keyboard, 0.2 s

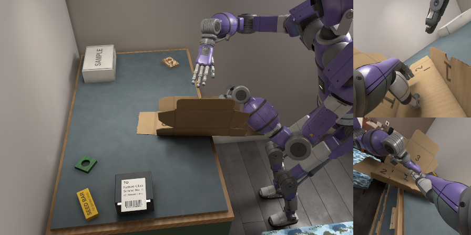R 129 817 1118, -3 99 -10, -28 -11 -95, 28, tips 55 104 74, 27 143 97, 5 150 106, -18 145 97. L 75 890 916, -41 91 -5, 90 41 14, 53, tips 16 -16 119, 21 -84 125, 4 -84 126, -12 -84 122. Base. Camera 1796, 0 69 72, 100 0 0

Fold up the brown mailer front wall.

R> middle 0 2 -1 L> z17
